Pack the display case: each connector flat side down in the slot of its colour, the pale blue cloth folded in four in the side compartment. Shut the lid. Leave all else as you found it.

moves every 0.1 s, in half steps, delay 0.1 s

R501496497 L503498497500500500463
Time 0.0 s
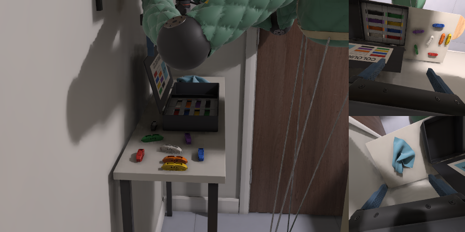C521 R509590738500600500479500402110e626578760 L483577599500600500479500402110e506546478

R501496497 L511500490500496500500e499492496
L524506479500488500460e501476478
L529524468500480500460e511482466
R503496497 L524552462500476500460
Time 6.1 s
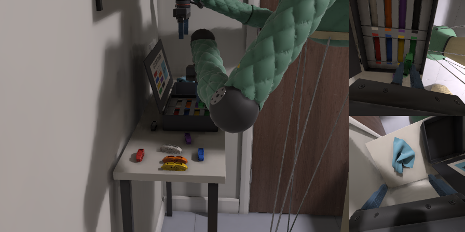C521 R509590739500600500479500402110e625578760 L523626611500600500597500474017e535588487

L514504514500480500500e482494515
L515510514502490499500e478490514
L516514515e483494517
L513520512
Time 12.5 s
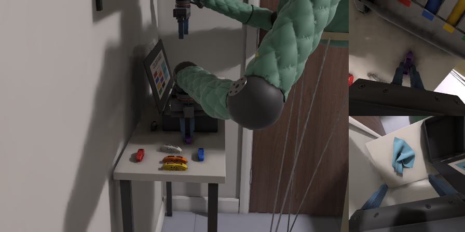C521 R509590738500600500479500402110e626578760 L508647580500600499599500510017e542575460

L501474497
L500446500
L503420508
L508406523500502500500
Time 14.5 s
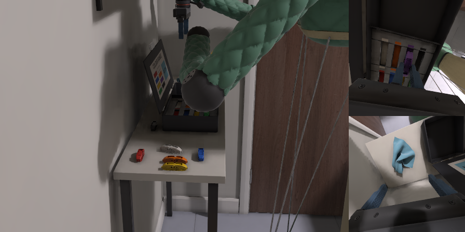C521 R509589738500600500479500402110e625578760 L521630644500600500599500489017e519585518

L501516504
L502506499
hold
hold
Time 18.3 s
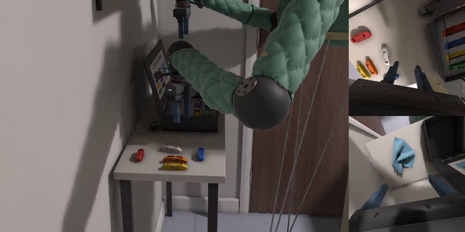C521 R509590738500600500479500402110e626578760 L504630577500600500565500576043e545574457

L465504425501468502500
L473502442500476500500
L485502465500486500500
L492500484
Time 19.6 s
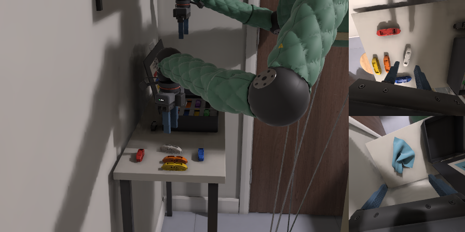C521 R509589738500600500479500402110e626578760 L494633560500600500544500590040e551567447

L503552501
L502548499
L501540497
L502524499
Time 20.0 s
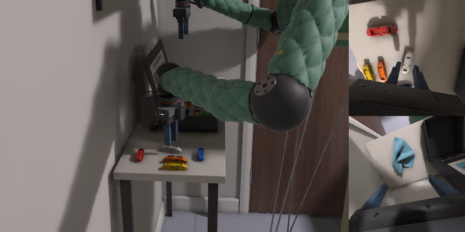C521 R509590738500600500479500402110e626578760 L494644560500600500545500590032e553571449

hold
hold
L502496499498500501468
hold
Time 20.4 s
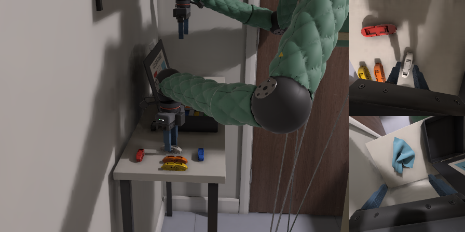C521 R509589738500600500479500402110e626578760 L494647560500600500545500590032e553572450

L502498499500500500500
hold
L501494497
L501474497
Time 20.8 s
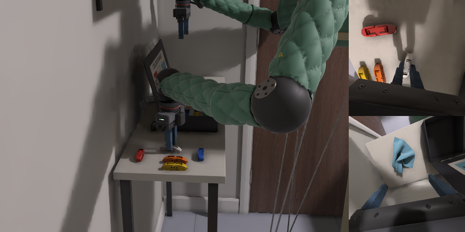C521 R509589738500600500479500402110e626578760 L494647560500600500545500590017e553572450

L502448499
L503422508
L506408517500502500500
L512422534500512500500
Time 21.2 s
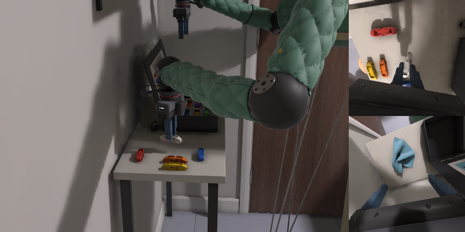C521 R509589738500600500479500402110e626578760 L494636561500600500545500589017e551570449

L517450553500524500500
L521476571500534500500
L524488585500538500500
L529494592499538498500
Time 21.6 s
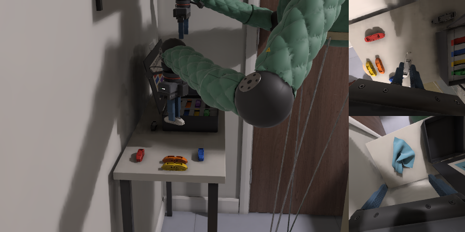C521 R509589738500600500479500402110e626578760 L498627573500600500560500580017e545571454

L527496594500538500500
L524496591502538499500
L522496592502538499500
L517496594500538500500
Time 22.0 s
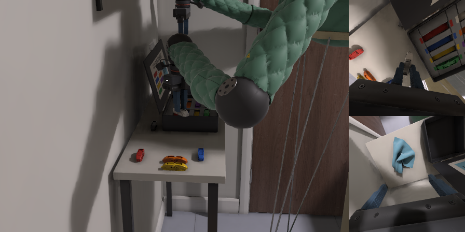C521 R509590739500600500479500402110e626578760 L503626592500600500580500561017e537577469

L513498595500540500500
L504498594500540500500
L499496594502538499500
L494496596502538499500
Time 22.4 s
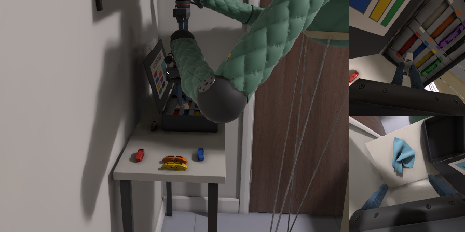C521 R509590739500600500479500402110e626578760 L505626612500600499593500536017e527581486

L491496594503538501500e456504596
L491498593501538502500e460500595
L491498588500538500500e463496592
L493498568500536500500
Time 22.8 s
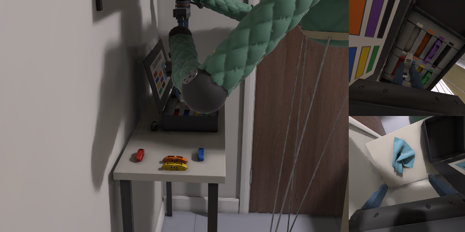C521 R509590739500600500479500402110e626578760 L503626632500600499600500509017e519582505

L496502548503532501500
L498504530503520501500
L498504524502510499500
L497510520
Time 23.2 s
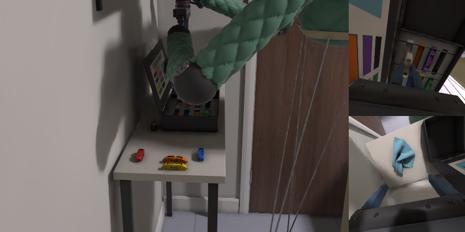C521 R509590738500600500479500402110e626578760 L502628642500600500600500490017e514580516

L499516522
L501522515
L501522508
L501514502
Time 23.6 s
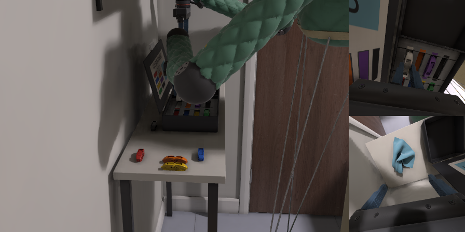C521 R509590739500600500479500402110e626578760 L502632647501600500599499489017e514581521

hold
L501498497
hold
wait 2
L500508494500502500500
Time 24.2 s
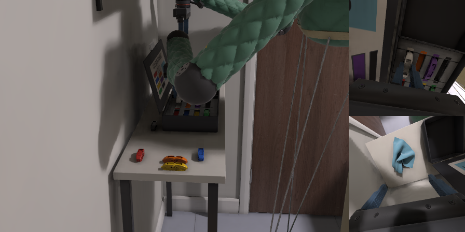C521 R509590738500600500479500402110e626578760 L502633647500600500599500489017e514581521

L501518491
L501524491
L502520495
L501512497
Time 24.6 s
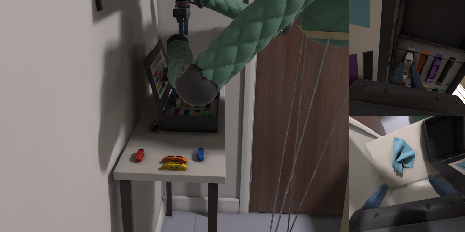C521 R509590738500600500479500402110e626578760 L502637646501600500599499488017e515582520

L501504497
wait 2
L501500497500500500515
L501500497500500500511
hold
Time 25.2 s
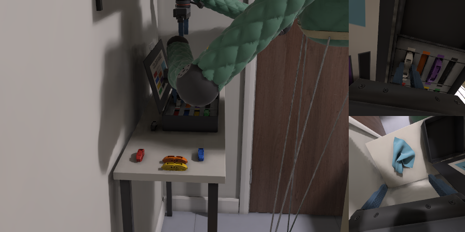C521 R509590739500600500479500402110e625578760 L502638646500600500599500488017e515582520

hold
hold
hold
L503484497
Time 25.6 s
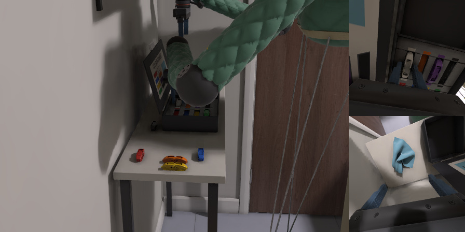C521 R509590738500600500479500402110e625578760 L502638646500600500599499488028e515582520

L503460497
L506446476
L511448441e498486452
L516464409501498502512e510490422
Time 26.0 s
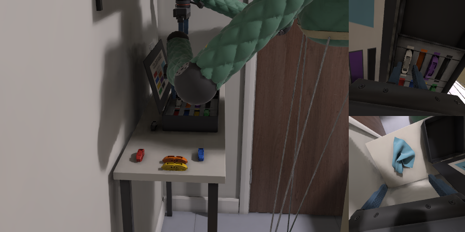C521 R509590739500600500479500402110e626578760 L502632645500600500599500488028e514580519

L520484391e521490405
L522498384500498500500
L523504386
L524502388499498498500
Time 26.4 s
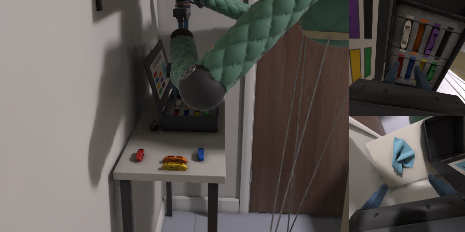C521 R509589738500600500479500402110e625578760 L505628627499600500599501489040e518578498

L522502390
L521502386498498501500
L521502386498498501500
L522504384500496500500
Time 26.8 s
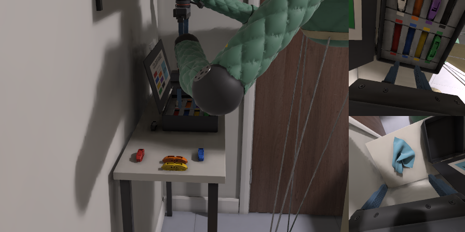C521 R509590739500600500479500402110e626578760 L509629601500600500600500491040e525572476

L523504386
L524502388500498500500
L523502386
L521502386500498500500
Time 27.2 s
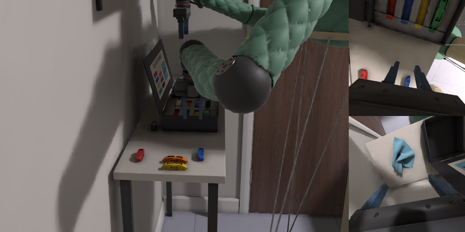C521 R509589738500600500479500402110e626578760 L513630581500600500600501493040e536562454

L521504393
L519502404500498500500
L514500425
L510498456
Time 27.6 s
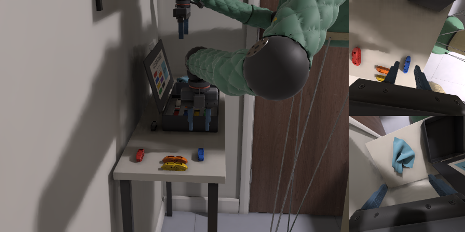C521 R509589738500600500479500402110e626578760 L517631558499600500600501494040e548549436

L505500479
hold
hold
hold
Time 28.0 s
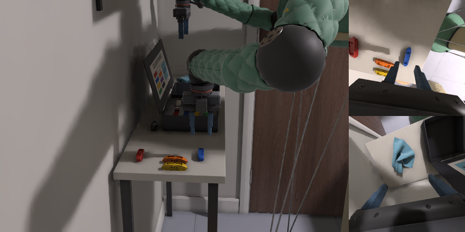C521 R509589738500600500479500402110e625578760 L518631549499600500600501494040e551545432

L504496501500498500500
hold
L502498499
L502512499500500500492
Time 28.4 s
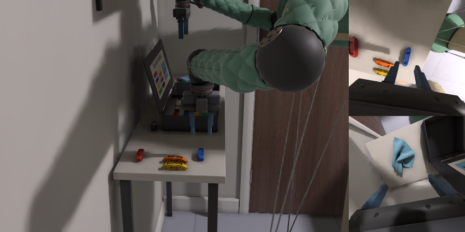C521 R509589738500600500479500402110e625578760 L518631550500600500600500495040e551545432

L502534499
L504550501500502500500
L502554499
L503550501
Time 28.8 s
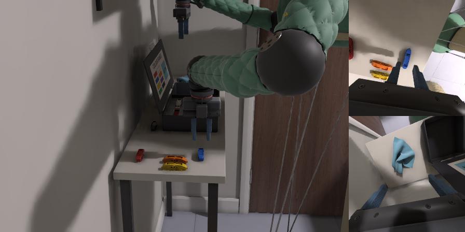C521 R509589738500600500479500402110e625578760 L518637550500600500600500495032e551548433

L502546499
L502532499
L502514499
L502502499500500500500
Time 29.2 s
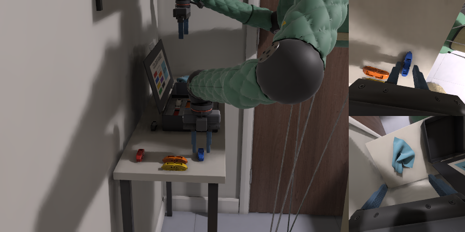C521 R509589738500600500479500402110e625578760 L518646550500600500600500494032e552552435

hold
L502498499500500500468
hold
hold
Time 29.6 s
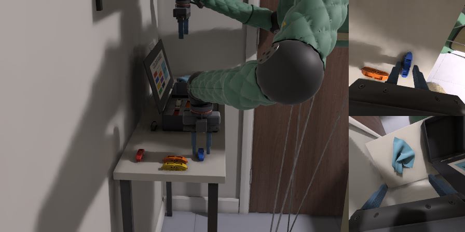C521 R509589738500600500479500402110e625578760 L518647550500600500600500494032e552552435

hold
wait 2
L502486499
L502464499
L501436504
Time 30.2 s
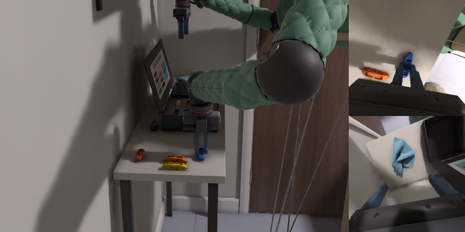C521 R509589738500600500479500402110e625578760 L518647550500600500600500494017e552552435

L501412508
L496412531
L492430562e453520540
L488460591499502498500e436550570
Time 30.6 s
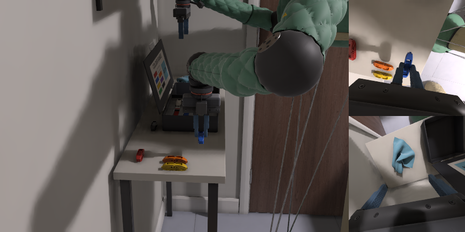C521 R509589738500600500479500402110e625578760 L518633551500600500600500494017e550548434

L485482605e434564588
L484494610500502500500e437568597
L485496607501504502500
L487498607
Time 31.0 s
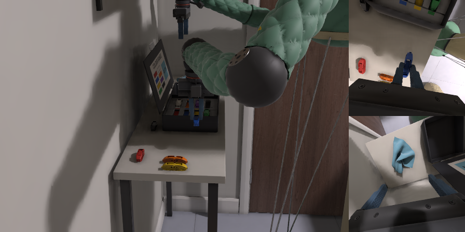C521 R509590738500600500479500402110e625578760 L515626573501600500600499493017e538559450

L487496607
L487496607500502500500
L484498603
L484498597501502502500
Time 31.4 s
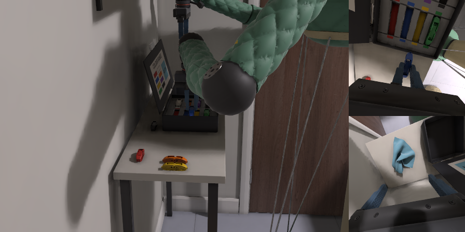C521 R509589738500600500479500402110e626578760 L512626592500600500600500492017e528570470

L490500578501502502500
L494502560
L495504540500502500500
L496510529
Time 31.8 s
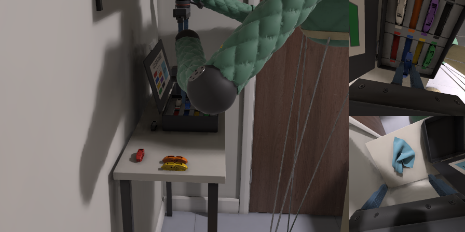C521 R509590739500600500479500402110e626578760 L509627611500600499599500490017e521575487

L497514522
L500518517
L500522511
L499520504
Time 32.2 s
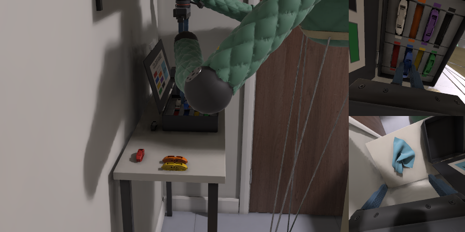C521 R509589738500600500479500402110e626578760 L509630618500600499599500489017e520577493

L500510500
hold
hold
L503498497
hold
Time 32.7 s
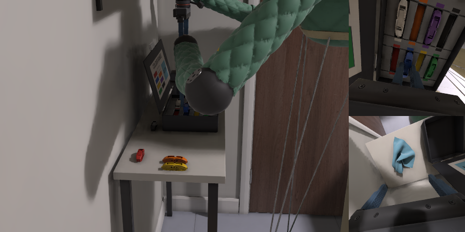C521 R509589738500600500479500402110e626578760 L508633619500600499599500489017e521578494

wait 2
L501508496
L499518492
L501524491
L502520495
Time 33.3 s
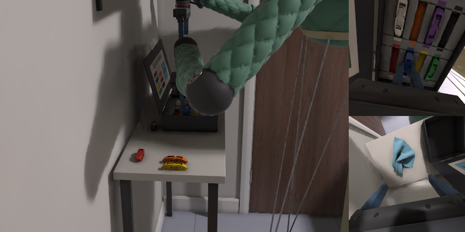C521 R509590739500600500479500402110e626578760 L508635618500600499599500489017e521579493

L502512499
hold
hold
hold
